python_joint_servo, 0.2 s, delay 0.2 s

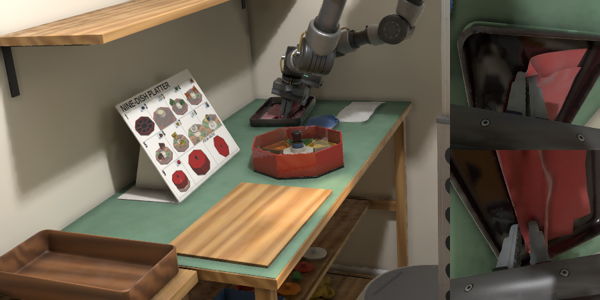R joints 23 -8 -9 60 2 -67 79, 597 -121 25, 27 10 -96, 90 33 29, 12. L joints 24 0 -44 66 -11 -72 -17, 539 50 26, 30 3 -95, 90 34 29, 2. Torso joints 940. Base. Camera -984 1840 695, 68 -66 -31, -72 -69 -10
right.servo_j([0.395, -0.136, -0.160, 1.041, 0.037, -1.161, 1.371])
right.gripper.move(0.012)
left.servo_j([0.421, 0.001, -0.761, 1.153, -0.185, -1.257, -0.296])
left.gripper.move(0.002)
torso.move(0.940)
base.move(0.000, 0.000, 0.000)

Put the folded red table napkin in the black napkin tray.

right.servo_j([0.394, -0.137, -0.163, 1.051, 0.045, -1.170, 1.375])
right.gripper.move(0.022)
left.servo_j([0.422, -0.001, -0.760, 1.148, -0.187, -1.257, -0.297])
left.gripper.move(0.000)
